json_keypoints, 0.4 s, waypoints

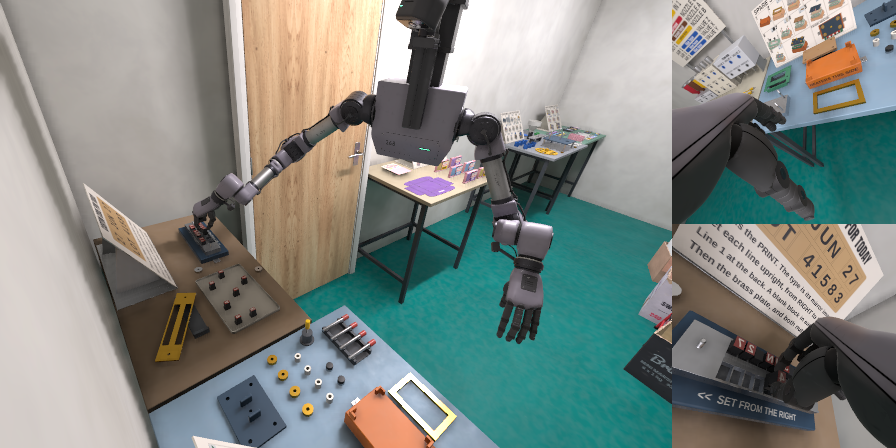R 369 -707 75, -8 -17 -98, 72 -69 7, 3, tips 15 34 124, 22 59 125, 5 45 63, -12 43 56, -28 40 51. L 487 386 198, 0 0 -100, -100 0 0, 96, tips 15 12 123, 26 -105 124, 5 -106 125, -16 -106 122, -40 -102 103. Base. Camera 1214 162 795, -81 -29 -51, -38 92 8
{"right": {"points": [377.8, -685.8, 192.7, 360.2, -698.7, 74.2, 377.1, -714.8, 75.7], "thumb": [15.3, 33.8, 124.1], "index": [21.6, 59.5, 124.7], "middle": [5.0, 45.0, 62.7], "ring": [-11.8, 42.7, 55.6], "little": [-27.7, 39.9, 51.0]}, "left": {"points": [486.8, 386.2, 318.2, 428.9, 386.2, 198.2, 544.9, 386.3, 198.2], "thumb": [15.0, 12.0, 123.1], "index": [25.9, -105.4, 124.4], "middle": [5.0, -106.2, 125.3], "ring": [-16.1, -106.3, 121.7], "little": [-39.7, -102.0, 103.2]}, "base": [0.0, 0.0, 0.000]}

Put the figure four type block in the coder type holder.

{"right": {"points": [377.2, -685.2, 190.8, 360.9, -700.6, 72.5, 375.4, -714.3, 73.9], "thumb": [17.4, 42.7, 121.7], "index": [20.6, 52.4, 122.7], "middle": [5.0, 44.2, 63.2], "ring": [-11.7, 42.8, 55.5], "little": [-27.5, 40.0, 51.0]}, "left": {"points": [486.7, 386.1, 318.4, 428.8, 385.9, 198.3, 544.8, 386.0, 198.4]}}
